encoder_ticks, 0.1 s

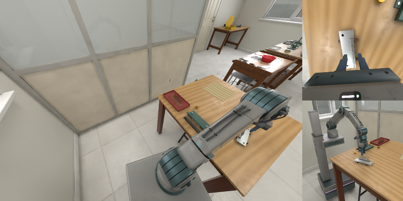R joints 79 53 -7 70 7 58 -25, 139 -632 866, 0 1 -100, 88 47 1, 33. Torso joints 500. Base. Camera 1 126 1514, 67 -21 -71, -30 -96 0
2946,2652,1966,2849,2129,2704,1761,33,500,0,0,2048

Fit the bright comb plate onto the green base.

2945,2661,1966,2851,2130,2693,1762,33,500,0,0,2048
